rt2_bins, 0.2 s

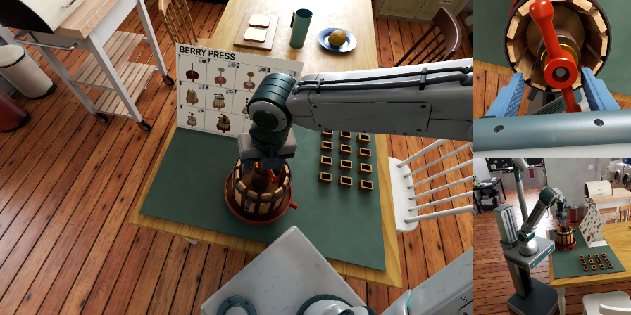R 165 361 270, 1 0 -100, 86 -51 1, 66. Base. Head 52 61. Camera -36 202 763, 30 38 -87, 79 -61 0

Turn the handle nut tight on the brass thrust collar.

0 138 132 128 128 128 128 107 128 128 128 128 128
